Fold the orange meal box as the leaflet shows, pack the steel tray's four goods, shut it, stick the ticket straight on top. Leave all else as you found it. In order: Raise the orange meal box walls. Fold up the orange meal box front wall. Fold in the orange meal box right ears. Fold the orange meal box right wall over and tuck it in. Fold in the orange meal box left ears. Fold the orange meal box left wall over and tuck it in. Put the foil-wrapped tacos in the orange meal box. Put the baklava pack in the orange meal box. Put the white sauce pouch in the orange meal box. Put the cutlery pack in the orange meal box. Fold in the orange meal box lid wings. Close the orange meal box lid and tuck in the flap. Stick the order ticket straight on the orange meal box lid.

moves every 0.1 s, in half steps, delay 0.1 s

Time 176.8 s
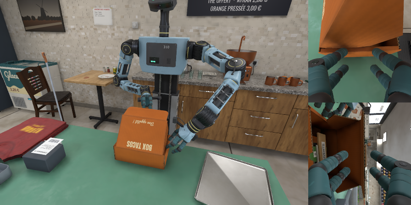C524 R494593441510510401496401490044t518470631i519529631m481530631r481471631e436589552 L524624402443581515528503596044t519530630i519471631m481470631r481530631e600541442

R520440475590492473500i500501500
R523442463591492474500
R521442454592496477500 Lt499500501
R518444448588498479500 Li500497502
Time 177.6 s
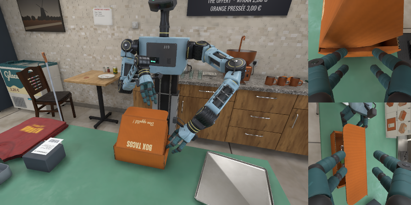C524 R497577426523579443476448418050t518467631i519533631m481533631r481467631e455585503 L524624402443581515528502596044t518530631i519470631m481470631r481530631e600541442

R494494482
Li500496502
hold
hold
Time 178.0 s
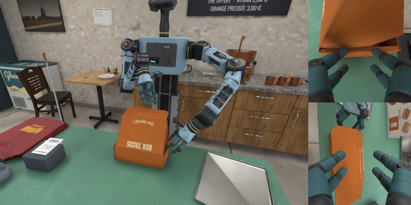C524 R497576423523580445476450417050t518467631i519533631m481533631r481467631e456584501 L524624402443581515528502596044t518530631i519470631m481470631r481530631e600541442

hold
R498502499
hold
R498502499
R498502499 Li500496502
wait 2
R491516492500496500500
R484532488500492500500 Lt501499500
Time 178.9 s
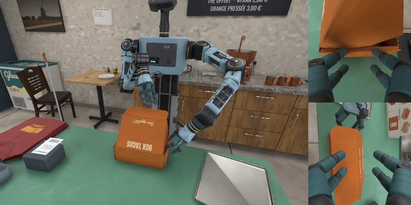C524 R497577422523580445476450417050t518467631i519533631m481533631r481467631e456584502 L524624402443581515528502596044t518530631i519470631m481470631r481530631e600541442

R485548493499492502500
R491554506497494501500 Li500495501
R499560513494498501500
R500560514492500502500
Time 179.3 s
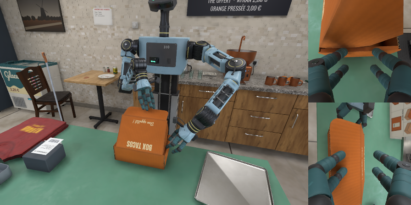C524 R496584422525580445479449417050t518467631i519533631m481533631r481468631e453586506 L524624402443581515529502596044t519530631i519470631m481470631r481530631e600541442

R500554514481500505500
R500546514470500507500e467522572 Lt500501500
R500544514463500510500 Li500496502
R500546512463500510500
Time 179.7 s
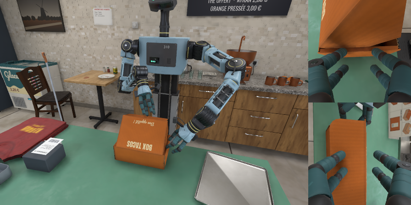C524 R496592424522573435481438424050t518467631i519533631m481533631r481467631e449590516 L524624402443581515529502596044t519529631i519470631m481470631r481530631e600541442

R500554504467500508500
R498560499472498506500
R496558491 Lt499501500
R494554482492498502500
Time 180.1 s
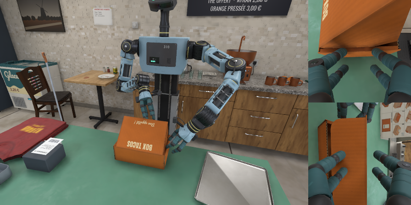C524 R496599425520563425484427434050t518467631i519533631m481533631r481467631e446592524 L524624402443581515528502596044t519529631i519470631m481470631r481530631e600541442

R494546480503500499500
R494544480507500497500 Lt500501500
R497546493500500500500 Lt500501500
R500550507490500501500r500499500
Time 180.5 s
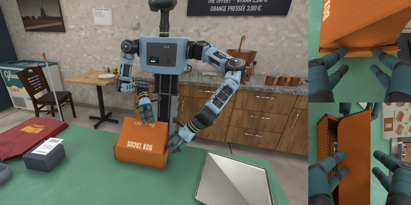C524 R496607422520564426484427433050t518467631i519533631m481533631r481467631e446592526 L524624402443581515528502596044t518530631i519470631m481470631r481530631e600541442

R505540529494500501500 Li500496502
R510524541506502499500
R509510539521502497500m500498500
R506504528534504495500r500501501
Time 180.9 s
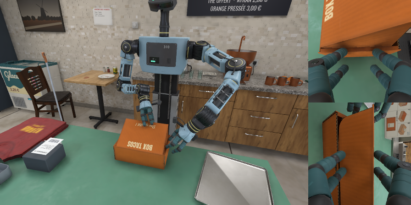C524 R497611427520563425483427434050t518467631i519534631m481536631r481465631e446592531 L524624402443581515528502596044t518530631i519470631m481470631r481530631e600541442

R506506518541504495500m500495500r500502501
R504510512543504496500m500494500r500503501 Lt501500500
R505522510535506501500m500492499r500504500
R504538509526508507500m500491499
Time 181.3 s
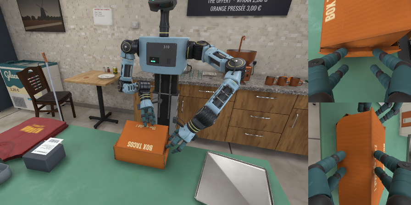C524 R497613430520577439480442421050t518467631i519533631m481538632r481465632e449592527 L524624402443581515528503596044t519531631i519470631m481470631r481530631e600541442

R505550508517510511500m500491499r500504499
R504554505512510515500m500491499
R503546502509508512500
R502534501m500492499r500501500
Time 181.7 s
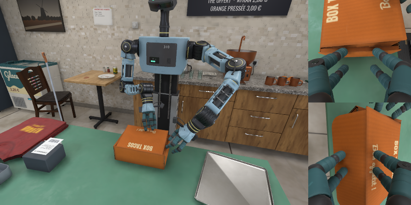C524 R498621431511584446479449416050t518467631i519533631m481534631r481468631e453592524 L524624402443581515528503596044t519531631i519471631m481470631r481530631e600541442

R499524502r500499500
R499518502502502501500 Lt499499500i500495501
R499512502
Lt499499501
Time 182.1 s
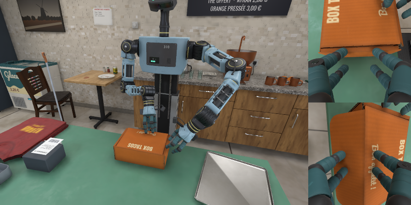C524 R498624431509584447479449416050t518467631i519533631m481534631r481468631e454593524 L524624402443581515528502596044t519530631i519470631m481470631r481530631e600541442

Rm500493500 Li500495502
hold
Rm500492500
hold
R497504501501500498500 Lt500501500
R497486505494494491500m500491500 Li500496502
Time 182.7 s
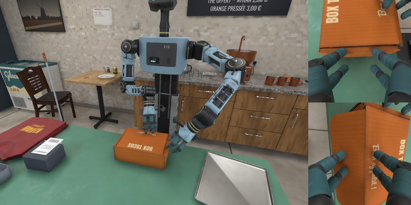C524 R498624432508584447479449416050t518467631i519533631m481534631r481468631e454593524 L524624402443581515529502596044t518529632i519469631m481470631r481530631e600541442

R495464511487488483500e461502528
R493444515486484477500 Li500496501
R492432514490486478500m500497500
R494428506500490481500
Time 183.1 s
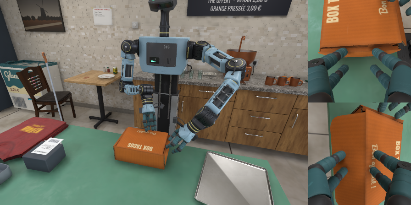C524 R498620433516581443480446418050t518467631i519533631m481527631r481467631e450593527 L524624402443581515528502596044t518530631i519470631m481470631r481530631e600541442

R496426500507494488500m500504500
R497426493m500506500
R496426491m500506500
R495428485
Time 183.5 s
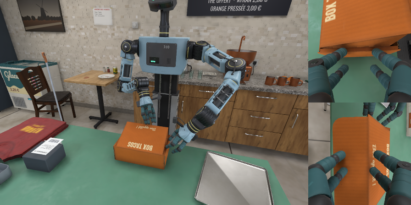C524 R498608434525580445479449417050t518467631i519533631m481529631r481467631e448592525 L524624402443581515529502596044t518530631i519470631m481470631r481530631e600541442

R495432485 Lt501501500
R496452488
Li500497502
R498490496
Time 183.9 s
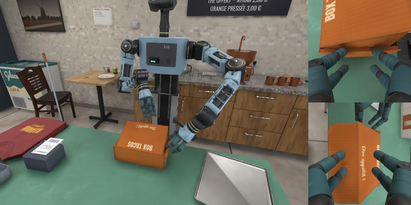C524 R497597432525580446479450416050t518467631i519533631m481532631r481467631e450591518 L524624402443581515529502596044t519530631i519470631m481470631r481530631e600541442

Lt500501500
Li500496502
hold
R499502502498502499500
R502516513489502503500
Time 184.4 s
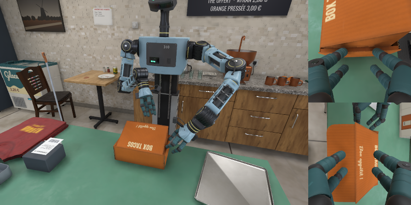C524 R497596431525580446479450416050t518467631i519533631m481533631r481467631e450591518 L524624402443581515529502596044t519531631i519470631m481470631r481530631e600541442

R506530525478500505500
R510542537469500509500 Lt499500500
R512546538466498509500 Li500495502
R509548524472498506500
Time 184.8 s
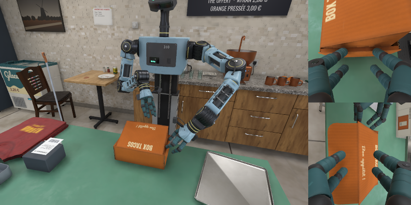C524 R498601434522574437480440422050t518467631i519533631m481533631r481467631e447592528 L524624402443581515528502596044t519531631i519471631m481470631r481530631e600541442

R501548506476498504500 Lt500499500
R497546493471500505500
R496540491461500509500
R498532496452500513500
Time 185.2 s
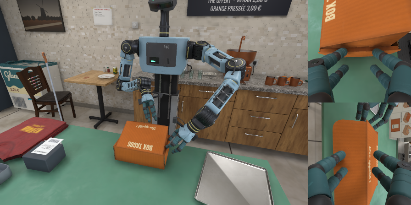C524 R499607436521566428482430431050t518467631i519533631m481533631r481467631e445593535 L524624402443581515528502596044t518530631i519470631m481470631r481530631e600541442

R499522502447500514500
R499516502449498513500r500499500
R498510499456498510500
R497496489474498507500
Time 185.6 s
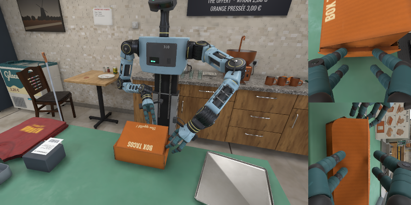C524 R498610435517546413488413451050t518467631i519533631m481533631r481467631e445592544 L524624402443581515528502596044t518530631i519470631m481470631r481530631e600541442

R495482478492500502500
R492466471503500499500
R491458466e482500453 Lt501500500
R489462460508500498500
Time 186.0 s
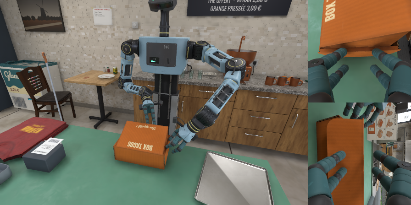C524 R498607432516539409490409460050t518467631i519533631m481533631r481466631e445592544 L524624402443581515528503596044t518530631i519470631m481470631r481530631e600541442

R487472457511500497500r500502501
R490484463
Rr500503501
hold
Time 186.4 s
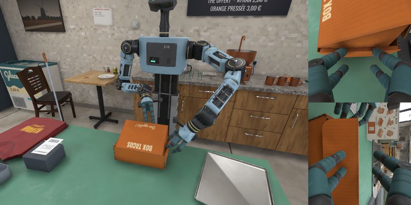C524 R497603427516543411489411455050t518467631i519533631m481533631r481465631e443592536 L524624402443581515528503596044t519530631i519470631m481470631r481530631e600541442

Rr500504500
Lt499500500
Rr500504500
Rr500504500
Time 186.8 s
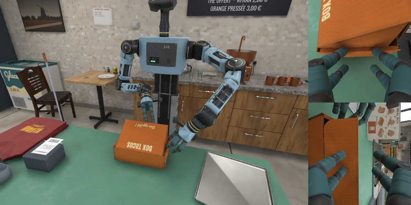C524 R496603427516543411489412455050t518467631i519533631m481533631r481466631e443592536 L524624402443581515528503596044t519530631i519470631m481470631r481530631e600541442

R497500493r500504500 Li500497501
R497496493
R496492491r500504500
R496490491
R496490491
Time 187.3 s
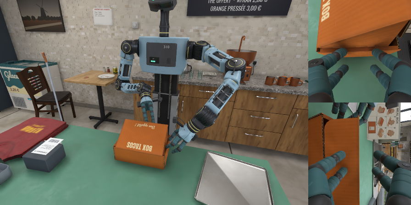C524 R496602426516543411489412455050t518467631i519533631m481533631r481467631e443592535 L524624402443581515528502596044t518530631i519469631m481470631r481530631e600541442

R497494493
hold
Lt501501500
Rr500502499
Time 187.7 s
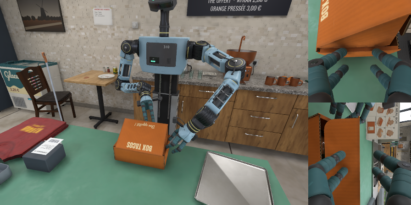C524 R496601426516543411489412455050t518467631i519533631m481533631r481468631e443592535 L524624402443581515528502596044t518530631i519470631m481470631r481530631e600541442

Rr500501499
hold
hold
Rr500500501
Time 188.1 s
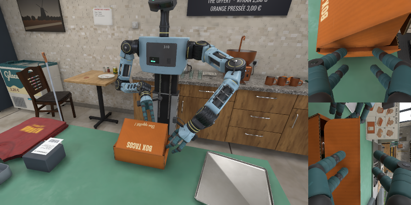C524 R496601426517543411489411455050t518467631i519533631m481533631r481469630e443592535 L524624402443581515528502596045t519530631i519470631m481470631r481530631e600541442

R496502495501500498500 Lt500500501i500498502
R496504491503500499500r500499501
R495506485506500499500 Lt499500501
R494508482506502499500
R496514483508502498500r500498501
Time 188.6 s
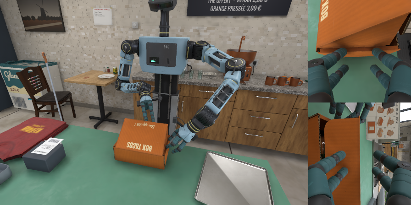C524 R496601425517544412488412454050t518467631i519533631m481533631r481469631e443592534 L524624402443581515529502596045t519530632i519469631m481470631r481530631e600541442

R496524488512502496500
R497534493517500496500 Lt500501500
R496542495518500494500r500498501
R497544498519500495500r500498500 Lt500501499
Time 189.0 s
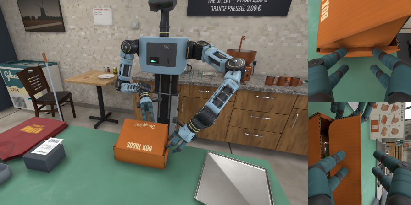C524 R496603424516549414487415449050t518467631i519533631m481533631r481468631e444592532 L524624402443581515528502596045t518530632i519469631m481470631r481530631e600541442

R499544502518500494500r500498500
R501540510521500497500
R504536517528504496500
R505530522535506496500 Lt500499500
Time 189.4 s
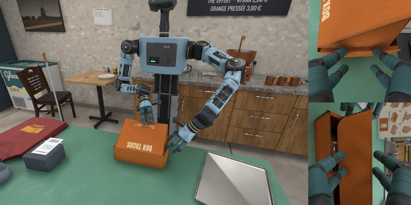C524 R496610425518557420484421441050t518467631i519533631m481533631r481466631e444592531 L524624402443581515528502596045t519531631i519470631m481470631r481530631e600541442

R506524520543508496500r500501500
R506524518544508497500r500502500
R507528516540508499500m500496500
R506536513535508505500m500495500e524498465
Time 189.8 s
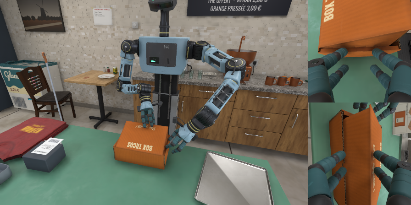C524 R497614428516571432481435427050t518467631i519533631m481536631r481466631e447592528 L524624402443581515528503596044t519530631i519470631m481470631r481530631e600541442

R505542510529508506500
R505540508524508508500m500495500
R504532505516506505500m500495499
R501524503508504505500m500495499
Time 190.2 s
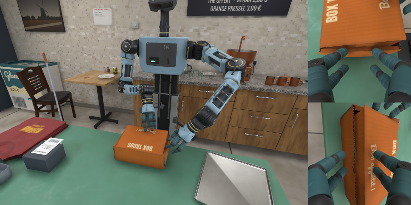C524 R498620430511582444479447418050t518467631i519533631m481535631r481466631e451592523 L524624402443581515528503596043t519530631i519471631m481470631r481530631e600541442

R499518502
R499516502
Rm500495500
hold
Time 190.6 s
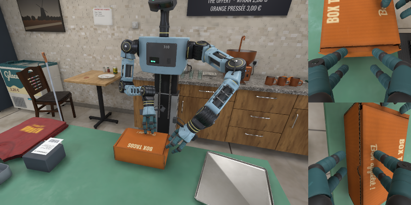C524 R498624431508584447479449416050t518467631i519533631m481534631r481466631e452592522 L524624402443581515528503596043t519530631i519471631m481470631r481530631e600541442

Li500496501
hold
hold
R470462507t500511500i500490501m500498500r500511500 L500502504
R434426515500502500500t500512500i500488500m500499500r500512500 L497484505501500491500t500496500i500503501m500505500r500494499
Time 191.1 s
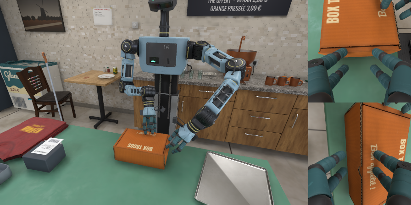C524 R498624431508584447479449416050t518467631i519533631m481534631r481467631e452592522 L524624402443581515528502596044t519530631i519470631m481470631r481530631e600541442

R390414521495506504500t500513500i500488500m500501500r500512500 L485444505484494476500
R360428524489512510500t500504499i500495499m500493499r500505499 L464402506463488461500t500496500i500505500e493382481
R340456523479518518500t500512496i500483494m500476495r500518494 L437374510446484450500t500496500i500506499m500505500r500495500e464358475
R330476517471524524500t500502500i500496500m500490500r500504500 L414370510439482446500t500496500i500506499m500505500r500496500e417362470
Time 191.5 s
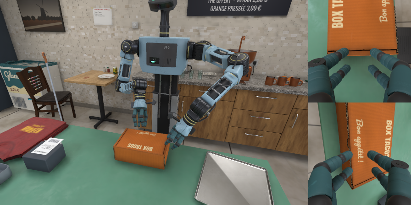C524 R478612433503582443477445420023t518481630i519520630m481526630r481480630e441591528 L520613402457590501525511596036t519525631i519474631m481475631r481524631e600528440

R324492511464530527500t500502500i500497500m500496500r500503500 L397378507437482442500t500496500i500505500m500505500r500496500e373382470
R323498505462532531500t500510497i500485495m500488496r500515495 L395388498438480445500t500496500i500505500m500505500r500496500e346398479
R322502502460532530500t500498500i500503501m500499501r500497501 L421418498453484459500t500496500i500504500m500505500r500496500
R324502503459530531500t500497501 L453450499470490477500t500496500i500505500m500505500r500496500
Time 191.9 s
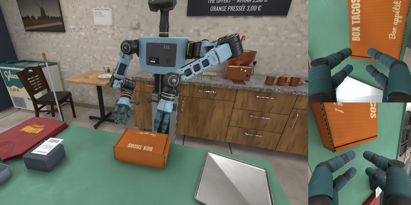C524 R454611434484571432474430433006t518488629i519510628m481516629r481490629e432589538 L507598402483595472523531592026t519521631i519479631m481480631r481520631e586514437

R325500504459530531500e462472566 Lt500496500i500505500m500505500r500496500
R328500504458530533500i500505502e475476555 Lt500496500m500505500r500496500
R328500504458530530500e489484545 Lt500496500i500505500m500505500r500496500
R325502504458530530500e506496532 Lt500496500i500505500m500505500r500496500
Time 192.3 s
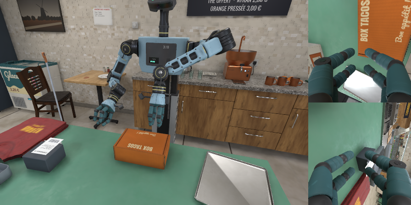C524 R426611434463551423477414454019t518482631i519518631m481518631r481482631e425584549 L504593402491593463522538590016t519516631i519484631m481485631r481516631e576509436

R324504503458528530500e522508518 Lt500496500m500504500r500496500
R324506503458528530500e534518498 Lt500496500i500504500r500496500
R327514501458528530500e543528473 Lt500495498i500508497m500508497r500492497
R339532494460526530500e538530443 Lt500485493i500523488m500523488r500477489
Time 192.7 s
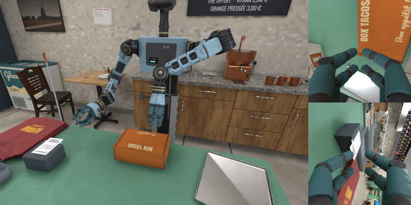C524 R394611433442523422487403481020t518482631i519518631m481518631r481482631e428585552 L503593402491593463523538590005t519511630i519490631m481490631r481510630e576508436

R377572478471518520500e522524412 Lt500497499i500506498m500507498r500494498
R419606464484510511500 Lt500491496i500514493m500515492r500486493
R460592466 Lt500504502i500496502m500498501r500503501
R483558478 Lt500502501i500499501m500499500r500500501
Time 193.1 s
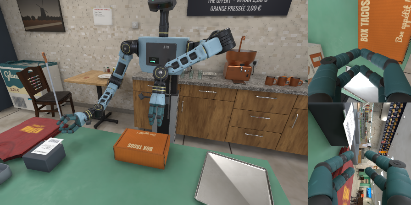C524 R378622430435507425495400495020t518482631i519518631m481518631r481482631e430588542 L503593402491593463523538590000t519507629i519495628m481495629r481506629e576509436

Lt500503502i500494503m500494502r500504502
hold
hold
hold
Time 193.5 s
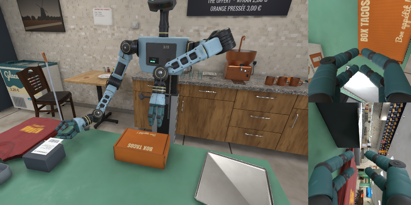C524 R376627428435507425495400495020t518482631i519518631m481518631r481482631e430588535 L504593402491593463523538590004t519510631i519490631m481490631r481510631e576508436

Lm500500501
R502498501 Lm500501500
L502502501m500501500
L503502502
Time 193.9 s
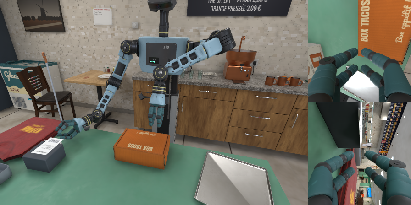C524 R376627427435507425495400495020t518482631i519518631m481518631r481482631e430588535 L503593402491593464523538590005t519510631i519490631m481490631r481510631e576509436

hold
hold
hold
R498498485
R496498469
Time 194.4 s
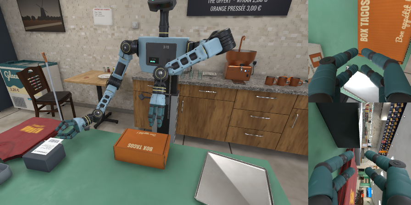C524 R376627427435507425495400495020t518482631i519518631m481518631r481482631e430588535 L504594402491593464523538590005t519510631i519490631m481490631r481510631e576509436

R492498460
R494498461
R494498464
R497496467
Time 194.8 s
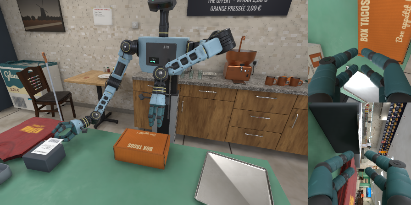C524 R375627421434507425495400495020t518482631i519518631m481518631r481482631e430587529 L504594402491593464523538590005t519510631i519490631m481490631r481510631e576509436

R498496477
hold
hold
Rt500505500i500495500m500495500r500504500
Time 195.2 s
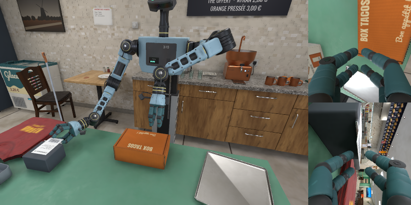C524 R374627418435507425495400495020t518482631i519518631m481518631r481482631e430586524 L504594402491593464523538590005t519510631i519490631m481490631r481510631e576509436

hold
Ri500495500r500504500
Rt500505500i500495500m500495500r500504500
Rt500505500i500495500m500495500r500504500
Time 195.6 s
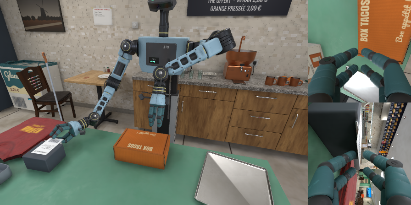C524 R374627418435507425495400495009t518487631i519513631m481513631r481486631e430586524 L504594402491593464523538590005t519510631i519490631m481490631r481510631e576509436

Rt500505500i500495500r500504500
Rt500505500i500495500m500495500r500504500
Rt500505500i500495500m500495500r500504500
Ri500496500m500495500r500504500
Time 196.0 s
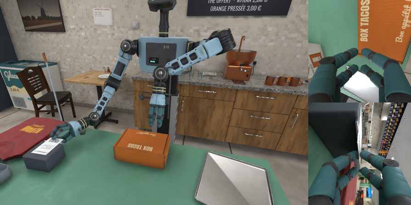C524 R374627418435507425495400495000t518493631i519508631m481508631r481490631e430586524 L504594402491593464523538590005t519510631i519490631m481490631r481510631e576509436

Rt500501500i500499500r500504500
R502498501i500500499r500505500
Rt500506497i500491496m500493497r500506497
Rt500511495i500483492m500486493r500513493
Rt500514493i500478489m500481489r500518490
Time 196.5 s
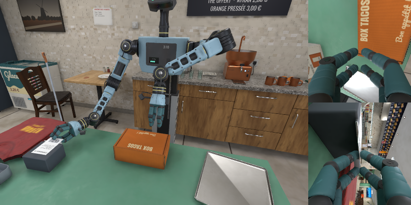C524 R374627418435507425495400495000t518494631i519508631m481506632r481493631e430586524 L504594402491593464523538590005t519510631i519490631m481490631r481510631e576509436

Ri500479489r500517490
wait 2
R503498502
R507496504
hold
